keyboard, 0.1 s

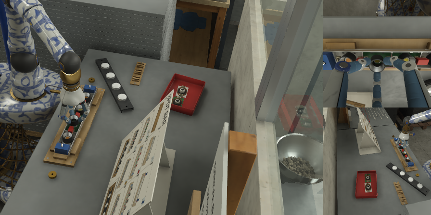R -235 1045 1115, 1 100 -1, 62 0 79, 33, tips 0 -25 146, 22 12 146, -20 12 146. Base. Camera 1110, 6 65 76, 100 -10 0

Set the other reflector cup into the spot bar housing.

> f2 x15
